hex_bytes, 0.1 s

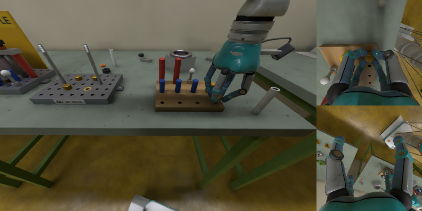R 491 -166 5, 1 100 -1, -95 1 31, 126, tips 0 -73 123, 72 0 123, 0 72 123, -72 0 123. L 162 165 230, 1 100 0, 69 -1 -72, 19, tips 0 16 123, 15 0 124, 0 -17 124, -18 0 124. Base. Camera 1029, 0 66 75, 100 0 0

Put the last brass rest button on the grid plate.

80080080080080080000080080080080080080080080080080080080079278273E7FF80184DFB6800800800800800800800800800800800800800800800
